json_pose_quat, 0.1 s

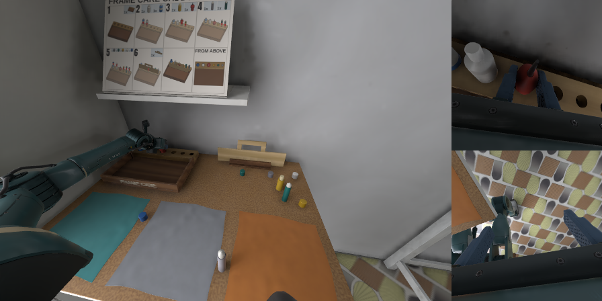R 255 -352 180, 0 1 -100, 0 -100 -1, 110. L 643 544 65, 74 20 -64, 26 -97 -1, 29. Base. Head 18 33. Camera 114 27 472, 80 26 -55, 31 -95 0
{"right": {"position": [0.255, -0.352, 0.180], "rotation": [0.004, -1.000, 0.000, 0.001], "gripper": 0.110}, "left": {"position": [0.643, 0.544, 0.065], "rotation": [0.058, -0.898, -0.115, -0.420], "gripper": 0.029}, "base": [0.000, 0.000, 0.000], "head": [0.314, 0.578]}

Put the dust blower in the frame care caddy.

{"left": {"position": [0.643, 0.544, 0.064], "gripper": 0.024}}
